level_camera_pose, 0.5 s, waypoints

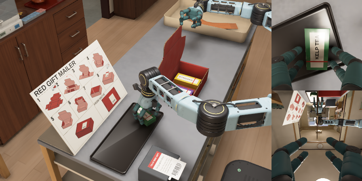R 249 658 1313, -48 0 -88, 88 0 -48, 42, tips 18 -29 131, 19 29 131, -19 29 131, -19 -29 131. L 35 893 898, -5 100 7, 77 0 64, 65, tips 19 40 131, 19 -40 131, -19 -40 131, -19 40 131. Base. Camera 1764, -1 64 77, 100 1 0
R562665578452500412588500452042t500500500i500500500m500500500r500500500 L509723474495600507577500564065t500500500i500500500m500500500r500500500 B500500500

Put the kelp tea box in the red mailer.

R562665578452500412588500452043 L509724474495600507577500564055t500495500i500505500m500505500r500495500
